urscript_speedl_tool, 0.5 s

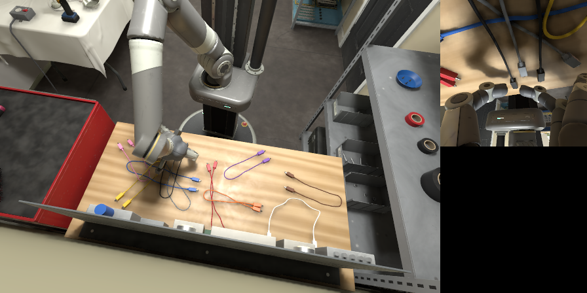R -120 790 397, 21 88 42, -86 -4 51, 21, tips 0 -23 158, 30 123 159, 0 21 160, -30 124 157. Base. Camera 1666, 3 89 46, 100 -3 0

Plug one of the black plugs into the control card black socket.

speedl(in_tool([0.010, 0.000, 0.036, 0.03, -0.04, 0.02]), a=5)
rq_move(220)
set_thumb([0.000, 0.000, 0.000])
set_index([0.000, 0.000, 0.000])
set_middle([0.000, 0.000, 0.000])
set_ring([0.000, 0.000, 0.000])
set_base([0.000, 0.000, 0.000])
